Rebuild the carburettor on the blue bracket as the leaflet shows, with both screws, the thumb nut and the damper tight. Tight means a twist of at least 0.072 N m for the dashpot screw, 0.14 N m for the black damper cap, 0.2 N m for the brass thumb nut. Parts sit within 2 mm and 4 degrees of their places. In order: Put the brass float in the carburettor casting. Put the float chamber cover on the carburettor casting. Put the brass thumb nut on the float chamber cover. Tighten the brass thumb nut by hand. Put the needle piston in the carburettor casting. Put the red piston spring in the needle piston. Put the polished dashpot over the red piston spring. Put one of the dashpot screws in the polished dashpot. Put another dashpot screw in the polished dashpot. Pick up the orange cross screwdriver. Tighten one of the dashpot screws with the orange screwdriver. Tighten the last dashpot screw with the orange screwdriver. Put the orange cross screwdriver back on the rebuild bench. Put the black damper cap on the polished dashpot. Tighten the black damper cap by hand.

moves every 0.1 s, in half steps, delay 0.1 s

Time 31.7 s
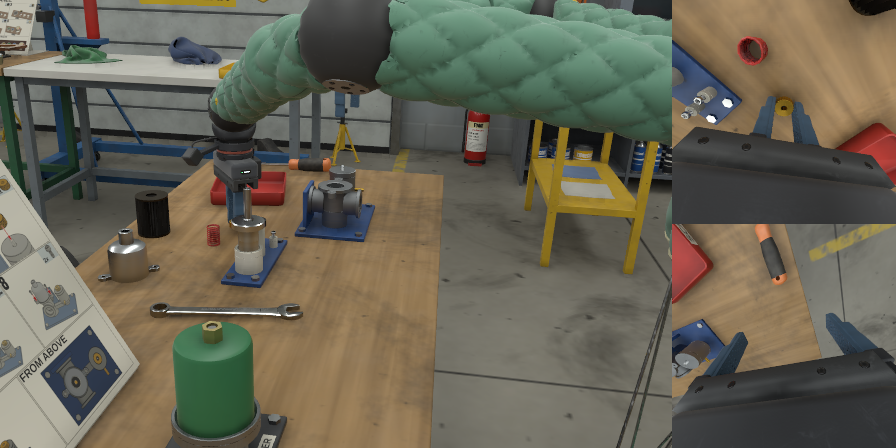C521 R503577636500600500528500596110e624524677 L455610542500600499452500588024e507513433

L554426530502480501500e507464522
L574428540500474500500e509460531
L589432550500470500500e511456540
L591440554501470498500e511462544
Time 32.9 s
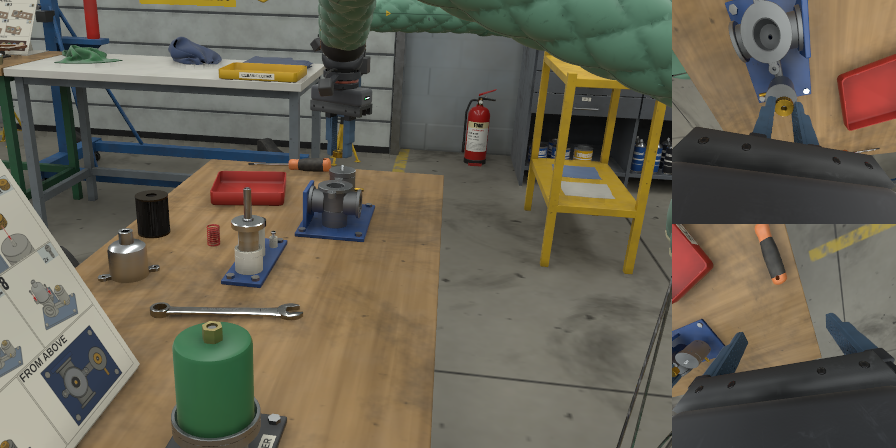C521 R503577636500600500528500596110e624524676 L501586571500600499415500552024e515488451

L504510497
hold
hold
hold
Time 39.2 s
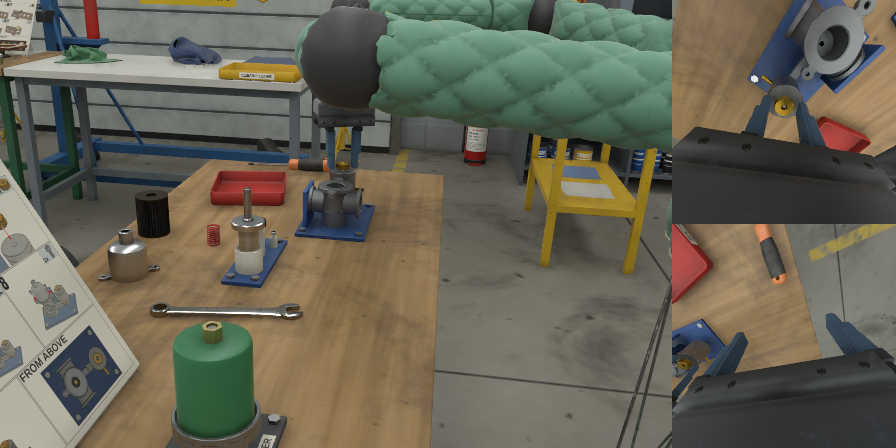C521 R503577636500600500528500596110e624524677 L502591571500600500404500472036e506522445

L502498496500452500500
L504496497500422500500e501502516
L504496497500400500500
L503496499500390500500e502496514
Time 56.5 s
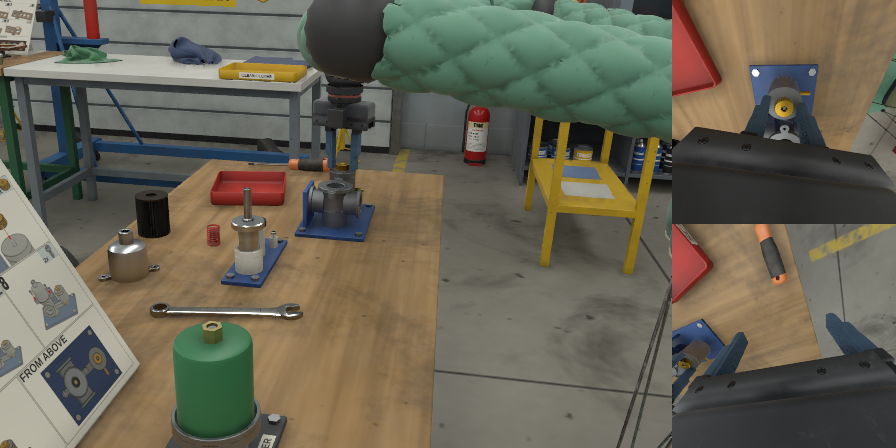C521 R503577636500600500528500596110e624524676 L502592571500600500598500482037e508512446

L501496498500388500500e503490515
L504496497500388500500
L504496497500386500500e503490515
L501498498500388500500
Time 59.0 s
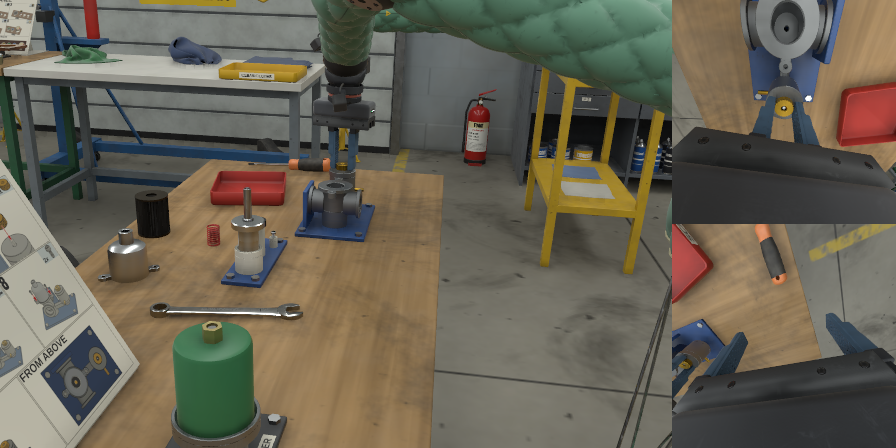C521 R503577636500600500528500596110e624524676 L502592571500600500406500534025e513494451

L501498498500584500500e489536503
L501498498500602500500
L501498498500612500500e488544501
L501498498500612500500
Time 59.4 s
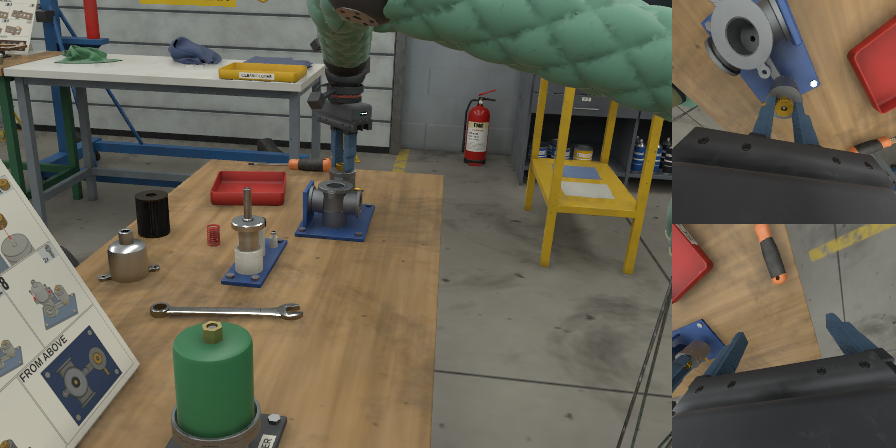C521 R503577636500600500528500596110e624524676 L502592571500600500453500588025e511500449

L501498498500616500500e490540506
L501498498500612500500
L501498498500612500500e491538504
L501498498500614500500
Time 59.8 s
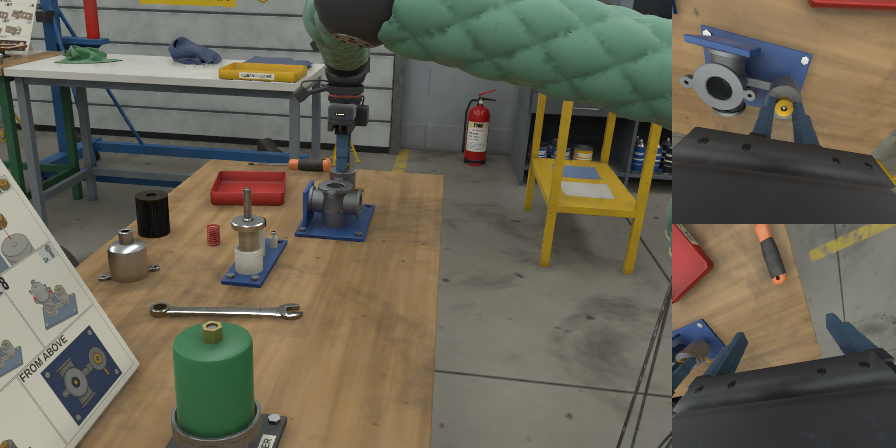C521 R503577636500600500528500596110e624524676 L502592571500600500534500594025e509505448

L501498498500614500500e494534508
L501498498500612500500
L501498498500612500500e495532506
L501498498500614500500
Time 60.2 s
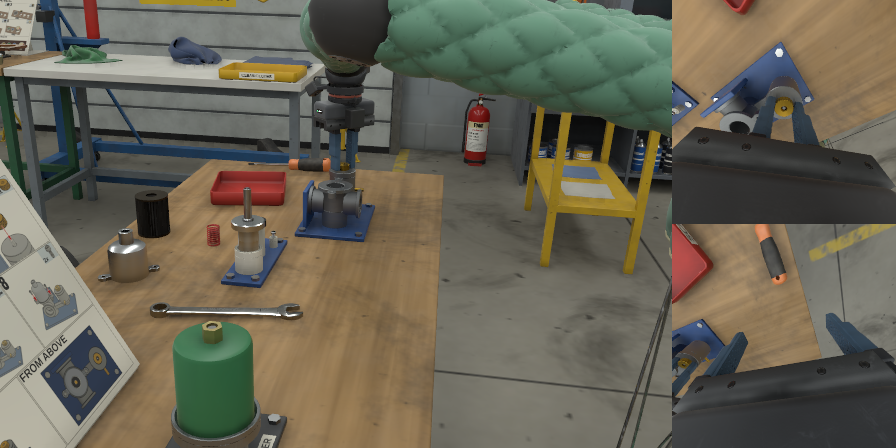C521 R503577636500600500528500596110e624524676 L502592571500600500592500539025e508510446

L501498498500614500500e495530509
L501498498500612500500
L501498498500614500500e496528512
L501498498500612500500
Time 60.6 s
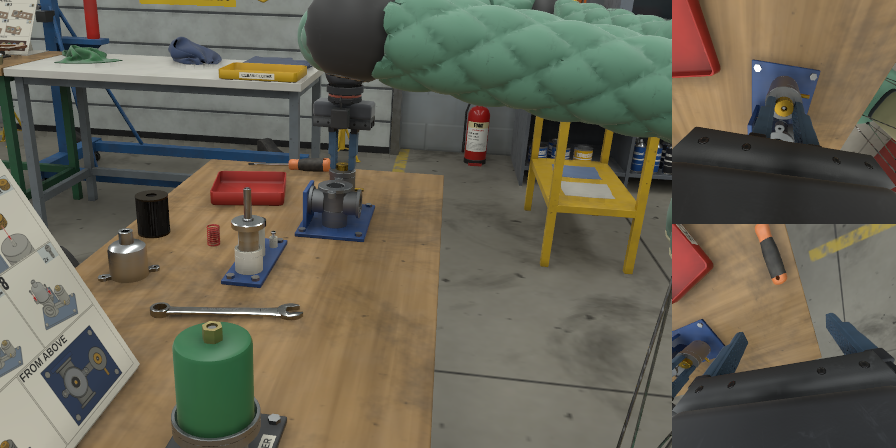C521 R503577636500600500528500596110e624524676 L502592571500600500591500458025e507514446

L501498498500612500500e497526510
L501498498500614500500
L501498498500612500500e497526510
L501498498500614500500
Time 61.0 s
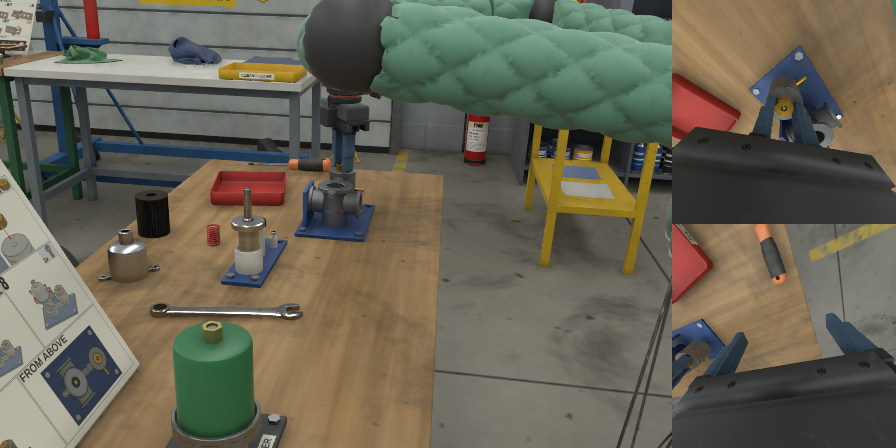C521 R503577636500600500528500596110e624524676 L502592571500600500532500405025e507518445

L501498498500614500500e498522512
L501498498500614500500
L501498498500612500500e499518511
L501498498500614500500
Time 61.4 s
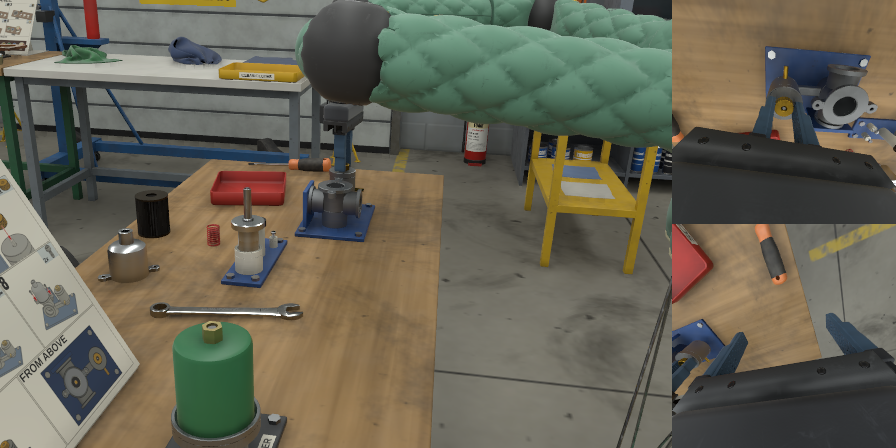C521 R503577636500600500528500596110e624524676 L502592571500600500452500412025e507520445

L501498498500612500500
L501498498500598500500e499520511
L501498498500578500500
L501498498500548500500
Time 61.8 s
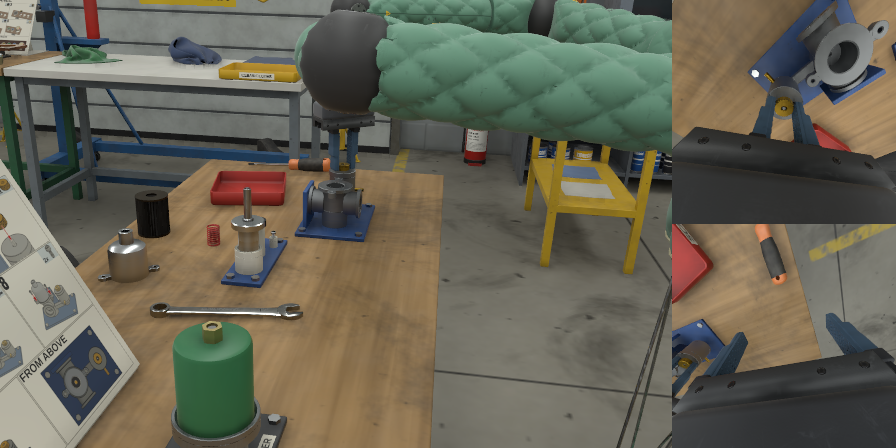C521 R503577636500600500528500596110e624524676 L502592571500600500406500465025e506523445

hold
hold
hold
L501498498502500501512
hold
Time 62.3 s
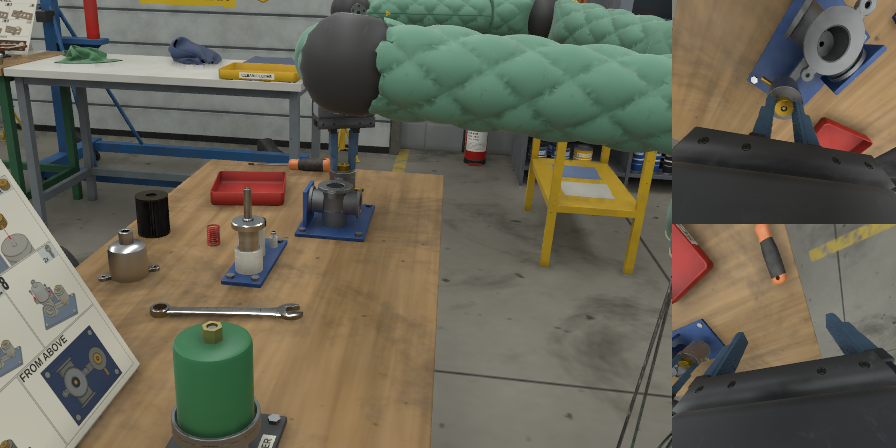C521 R503577636500600500528500596110e624524676 L502592571500600500404500473025e506523445

hold
hold
L504496497500490500500
L504496497500466500500e501502516
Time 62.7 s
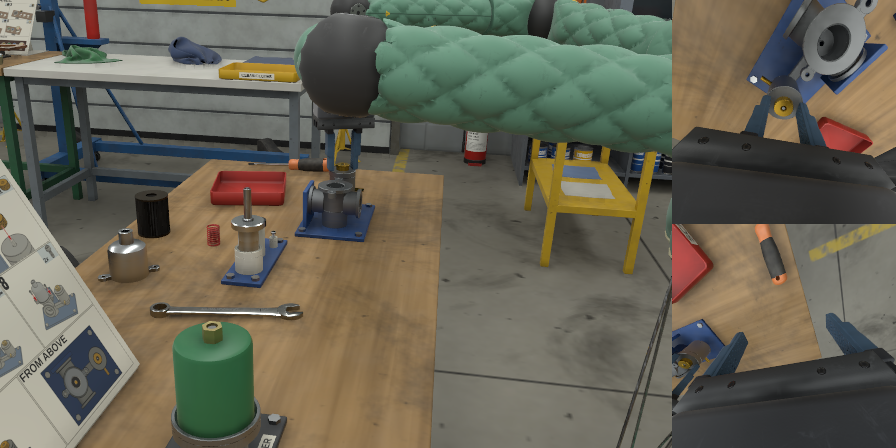C521 R503577636500600500528500596110e624524676 L501592571500600500404500472037e506523444

L502496496500436500500
L502496496500410500500e501500516
L501496498500394500500
L501496498500388500500e502496514
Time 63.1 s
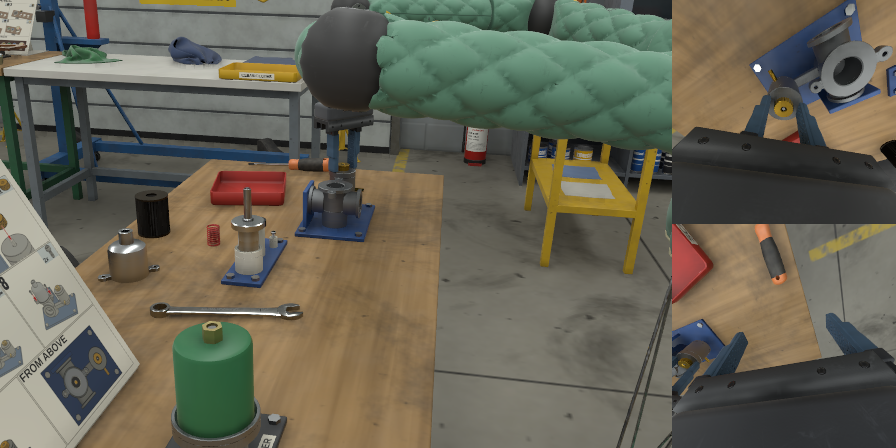C521 R503577636500600500528500596110e624524677 L502592571500600500438500422037e506521445

L501496498500388500500
L501496498500386500500e503492513
L502498496500388500500
L502496496500388500500
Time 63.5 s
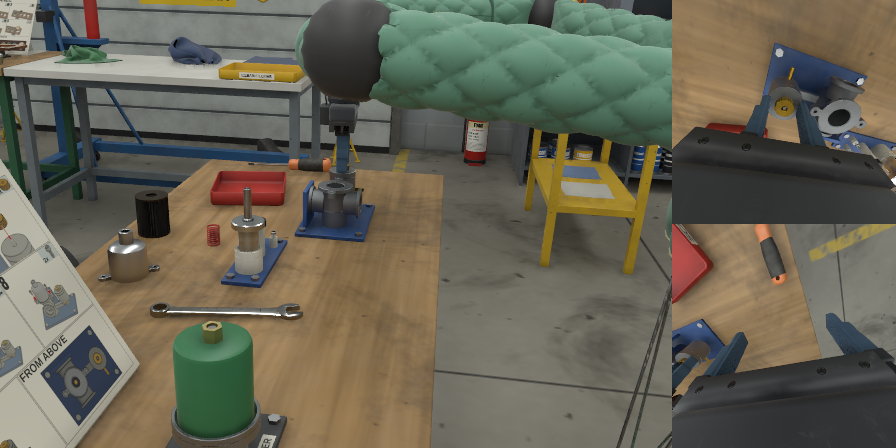C521 R503577636500600500528500596110e624524676 L502592571500600500505500400037e507519445

L501496498500388500500e502496514
L501496498500384500500
L501496498500388500500e503490513
L502498496500390500500
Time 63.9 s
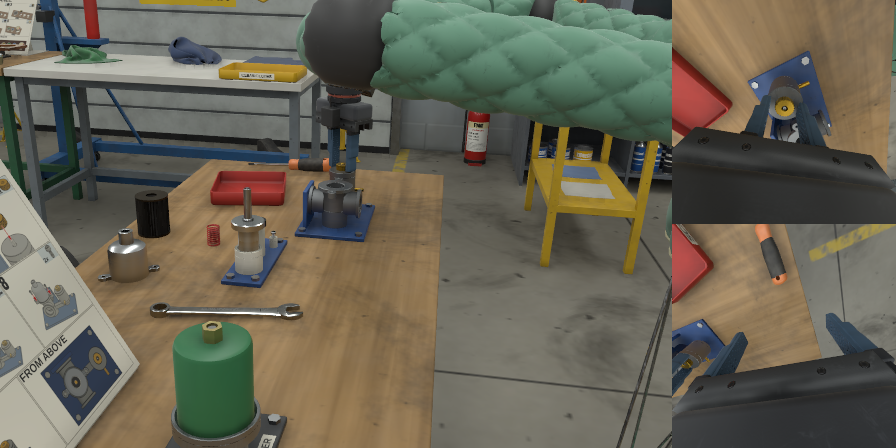C521 R503577636500600500528500596110e624524676 L502592571500600500582500443037e507515446

L502496496500390500500
L504498497500388500500e503494513
L501496498500386500500
L501494498500388500500e504486518
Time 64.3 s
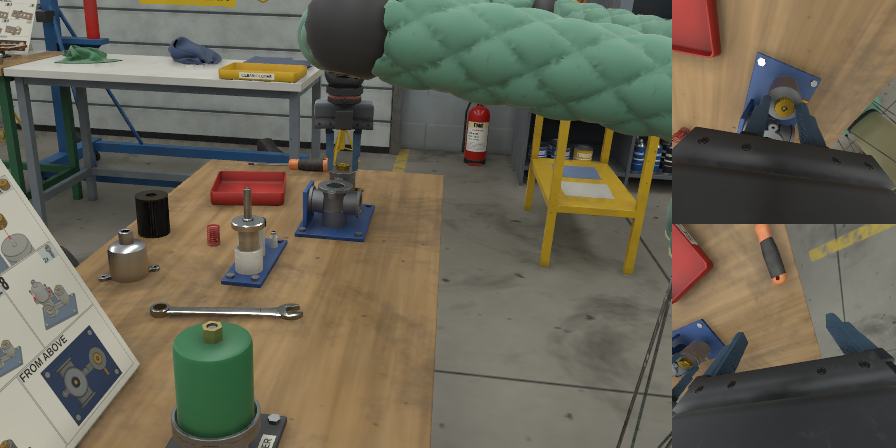C521 R503577636500600500528500596110e624524676 L502592571500600500598500521037e508511446

L501498498500388500500
L503496499500396500500
L504498497500414500500e502496517
L502496496500444500500
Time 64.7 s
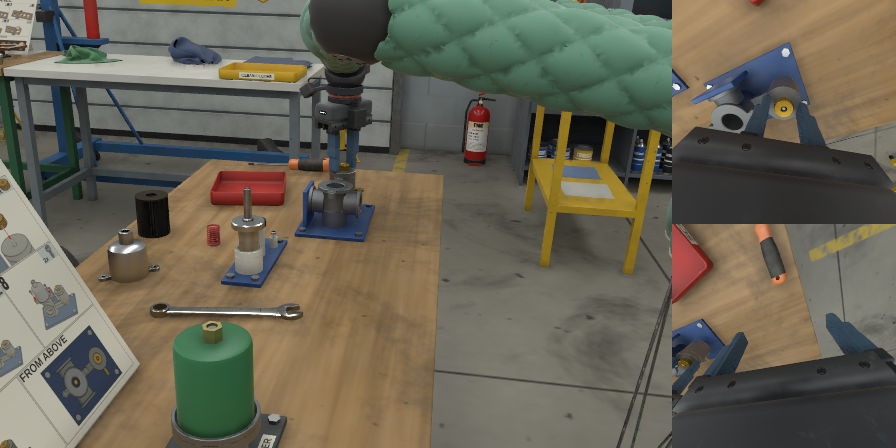C521 R504577636500600500528500596110e624524676 L502592571500600500564500577037e509509447

L501496498500474500500
L501496498
hold
hold
hold
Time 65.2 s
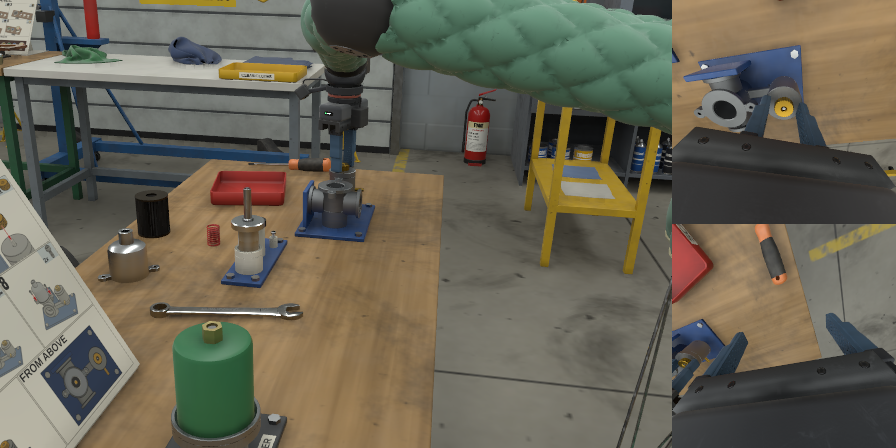C521 R503577636500600500528500596110e624524676 L502592571500600500549500587037e509507447

L501498498502500501463
hold
L502496496
hold
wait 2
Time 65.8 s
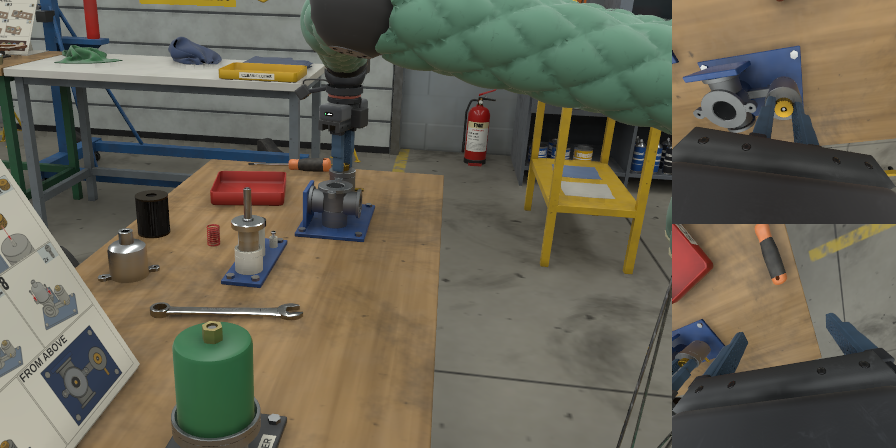C521 R503577636500600500528500596110e624524676 L502592571500600500549500587024e509507447

L504496497500526500500
L504496497500554500500
L504496497500582500500e495526509
L502496496500598500500
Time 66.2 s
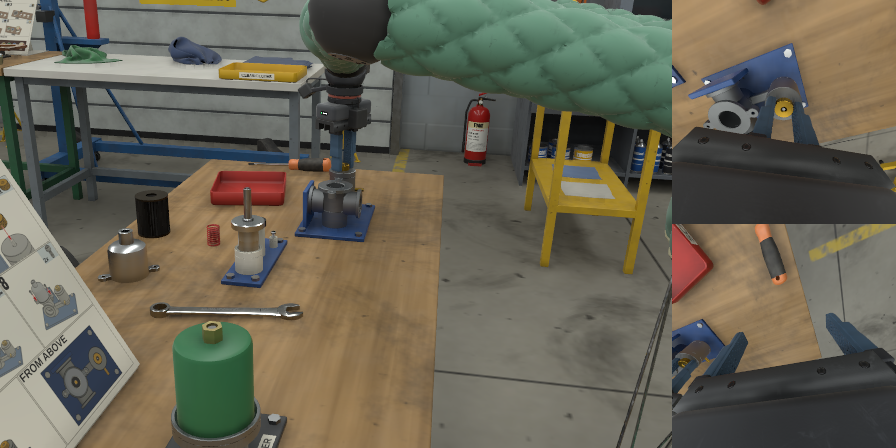C521 R503577636500600500528500596110e624524676 L502592571500600500576500565024e509509447

L502496496500606500500e495530509
L503496495500612500500
L502496496500612500500e495530509
L502496496500612500500
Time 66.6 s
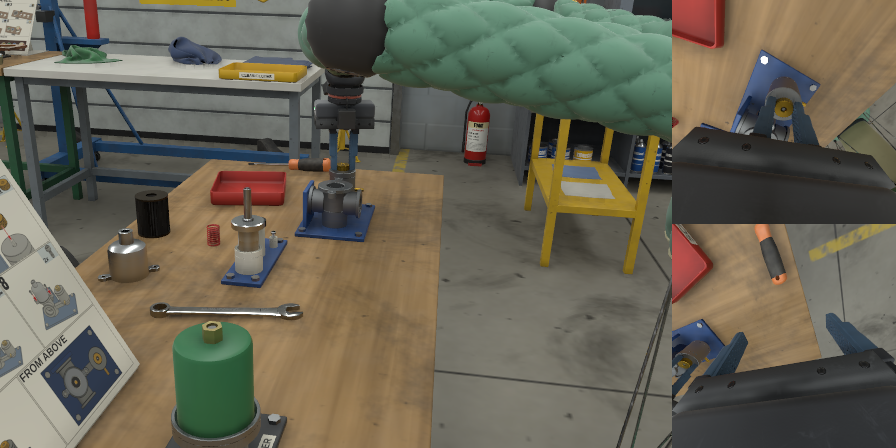C521 R503577636500600500528500596110e624524676 L502592571500600500600500492024e508513446

L502496496500610500500e496528512
L502496496500606500500
L502496496500590500500e498520512
L500496496500570500500
